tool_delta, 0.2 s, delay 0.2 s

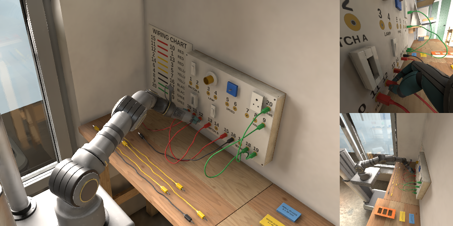R 109 864 1206, 61 62 50, 64 0 -77, 0, tips 13 31 104, 13 49 104, 6 38 53. Base. Camera 993, 0 57 82, 100 0 0

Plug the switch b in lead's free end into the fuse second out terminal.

R506498507500500500499t503525488i505475487m500500500
